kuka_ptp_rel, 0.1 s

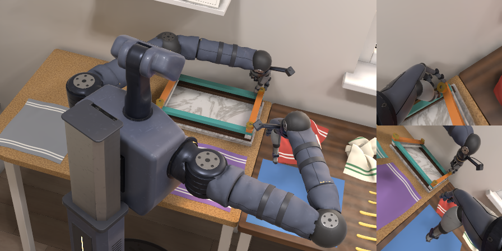R joints 92 83 -78 133 -87 63 -170, 405 -245 932, 0 0 -100, 74 67 0, 96, tips 15 -12 123, 21 106 124, 4 106 125, -13 107 122, -28 104 102. L joints 94 -2 -98 57 61 -81 85, 683 -28 870, 0 0 -100, -92 -39 0, 3, tips -1 -34 124, 30 -61 126, 7 -45 70, -10 -41 62, -22 -41 56. Torso joints 565. Base. Camera -755 -731 2144, 59 42 -69, 63 -77 8

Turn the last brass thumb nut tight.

R: PTP_REL {A1 0.00, A2 -0.05, A3 0.00, A4 -0.01, A5 -0.03, A6 0.02, A7 0.04}
L: GRIP(7.9)
L: SET_thumb({thumb_x 2.7, thumb_y 2.7, thumb_z 0.2})
L: SET_index({index_x -2.8, index_y -2.5, index_z 0.5})
